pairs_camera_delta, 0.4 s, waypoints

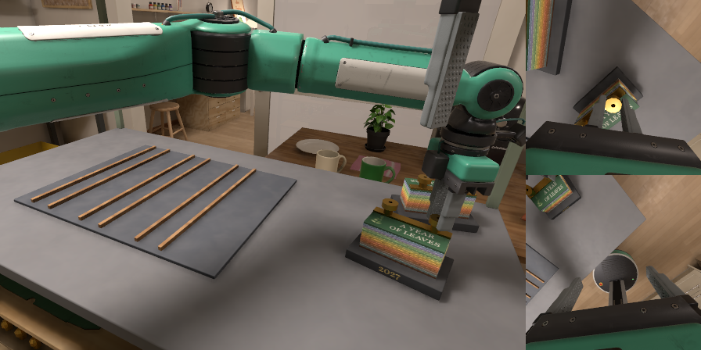R 157 -24 186, -4 90 43, 51 39 -77, 110. L 293 71 529, -4 90 43, -1 43 -90, 25. Base. Camera 387, 4 -90 -43

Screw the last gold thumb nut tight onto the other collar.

R: position x=+0 y=+0 z=+0 rotation rx=-0.1 ry=+0.1 rz=-0.1 | L: position x=-1 y=+0 z=+0 rotation rx=-2.0 ry=+44.4 rz=+21.4 grip=-10
